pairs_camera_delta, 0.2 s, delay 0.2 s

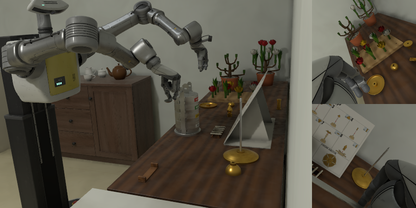R 70 -32 1318, 10 95 28, 91 3 -42, 0, tips 17 39 134, 17 59 136, 7 48 68, -11 42 66. L 254 -195 1688, 7 97 25, -39 26 -89, 39, tips 14 -23 134, 25 -79 135, 7 -79 135, -11 -80 131. Base. Camera 531, -7 -97 -25

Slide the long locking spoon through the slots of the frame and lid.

R: position x=+13 y=-10 z=+29 rotation rx=-0.1 ry=+0.0 rz=+0.0 thumb thumb_x=+1 thumb_y=+15 thumb_z=-5 index index_x=+2 index_y=-14 index_z=-5 middle middle_x=+0 middle_y=+0 middle_z=+0 ring ring_x=+0 ring_y=+0 ring_z=+0 | L: position x=+0 y=+0 z=+1 grip=-1 thumb thumb_x=+0 thumb_y=+0 thumb_z=+0 index index_x=+0 index_y=+0 index_z=+0 middle middle_x=+0 middle_y=+0 middle_z=+0 ring ring_x=+0 ring_y=+0 ring_z=+0 | base forward=+0 left=+0 turn_left=+0.0
